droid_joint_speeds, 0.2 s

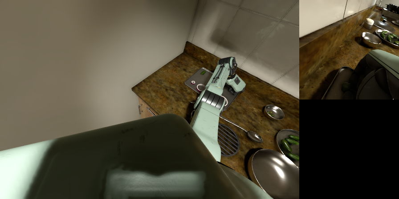R joints -42 58 33 -39 -84 108, 741 421 851, 26 17 -95, 53 -85 -1, 9, tips 23 36 128, 24 76 130, 8 53 89, -13 48 79. Torso joints 560. Base. Head 76 58. Camera 46 67 1526, 13 52 -85, 97 -24 0

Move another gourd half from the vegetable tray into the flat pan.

[0.00, -0.01, 0.07, 0.00, -0.05, -0.04, 1.00, 0.005, 0.025, -0.011, 0.007, -0.025, -0.014, 0.000, 0.000, -0.007, 0.000, 0.000, -0.008, 0.000, 0.000, 0.000, 0.00, 0.00, 0.00]
